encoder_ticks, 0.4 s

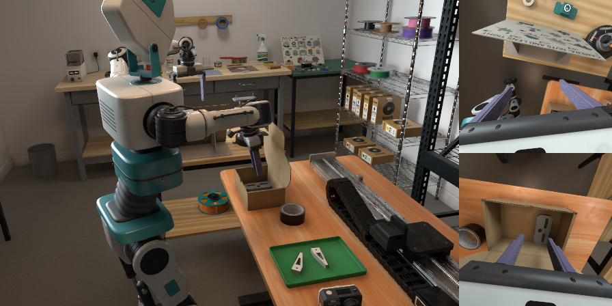R joints 87 -1 -106 68 -98 73 -88, 527 29 112, 17 -6 -98, 34 94 0, 63. L joints 137 70 -122 100 -73 100 117, 411 411 351, 0 0 -100, 100 0 0, 128. Torso joints 388. Base. Camera -335 -1211 825, 47 80 -39, 86 -52 -3
3036,2037,837,2818,938,2884,1045,63,3608,2849,655,3189,1212,3184,3380,128,388,0,0,2048

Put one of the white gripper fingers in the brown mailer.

3099,2199,844,3052,949,2936,1251,46,3608,2848,655,3190,1212,3184,3381,128,388,0,0,2048
